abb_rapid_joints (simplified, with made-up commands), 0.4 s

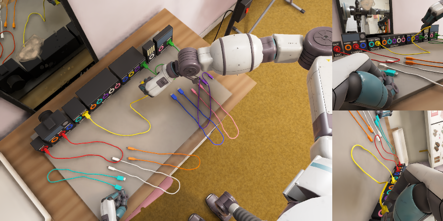R joints 97 59 -90 108 88 -26 -67, 749 -158 133, 66 9 -74, -12 99 1, 2, tips 17 42 153, 24 72 156, 9 56 78. L joints 2 14 18 126 64 -64 -14, 484 238 -6, 14 -56 -82, -94 18 -29, 0, tips 46 -81 126, 29 -55 79, 8 -50 80. Torso joints 482. Base. Camera 374 84 1095, 22 -22 -95, -70 -71 0
T_ROB_R: MoveAbsJ [97.1,58.6,-89.6,107.8,87.9,-26.5,-67.4], v10, fine, tool0;
T_ROB_R: g_MoveTo 2.2;
T_ROB_R: Set_thumb [17.5,41.7,153.3];
T_ROB_R: Set_index [24.4,72.3,155.8];
T_ROB_R: Set_middle [8.8,56.2,78.3];
T_ROB_L: MoveAbsJ [1.7,14.2,18.5,125.8,64.4,-64.3,-14.4], v10, fine, tool0;
T_ROB_L: g_MoveTo 0.0;
T_ROB_L: Set_thumb [46.4,-80.6,125.5];
T_ROB_L: Set_index [28.5,-55.3,78.9];
T_ROB_L: Set_middle [7.7,-50.0,79.7];
Set_torso [481.8];
Set_base [0.0,0.0,0.0];

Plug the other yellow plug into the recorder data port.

T_ROB_R: MoveAbsJ [89.9,55.4,-88.4,103.0,61.4,-17.2,-48.8], v200, fine, tool0;
T_ROB_R: g_MoveTo 0.0;
T_ROB_R: Set_thumb [23.4,67.5,144.4];
T_ROB_R: Set_index [28.7,45.7,144.9];
T_ROB_R: Set_middle [8.8,55.7,78.7];
T_ROB_L: MoveAbsJ [1.7,13.9,18.4,124.3,65.3,-63.9,-15.4], v20, fine, tool0;
T_ROB_L: Set_thumb [43.3,-79.8,126.7];
T_ROB_L: Set_index [28.5,-54.8,79.5];
T_ROB_L: Set_middle [7.5,-49.6,81.7];
